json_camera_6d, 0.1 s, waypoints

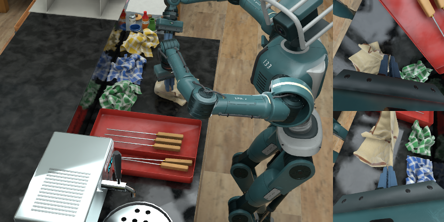R 2 -274 2148, -11 99 8, -93 -7 -35, 2. L 11 -93 1950, 0 66 76, -93 28 -25, 6. Base. Camera 1359, 1 -74 -67
{"right": {"position": [0.002, -0.274, 2.148], "rotation": [0.345, 0.111, -0.932, -0.932, -0.073, -0.354], "gripper": 0.002}, "left": {"position": [0.011, -0.093, 1.950], "rotation": [0.376, 0.700, -0.607, -0.927, 0.283, -0.247], "gripper": 0.006}, "base": [0.000, 0.000, 0.000]}

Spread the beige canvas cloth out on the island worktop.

{"right": {"position": [0.029, -0.300, 2.118], "rotation": [0.322, 0.105, -0.941, -0.941, -0.072, -0.330], "gripper": 0.003}, "left": {"position": [0.020, -0.116, 1.918], "rotation": [0.351, 0.720, -0.598, -0.936, 0.275, -0.218], "gripper": 0.004}, "base": [0.000, 0.000, 0.000]}
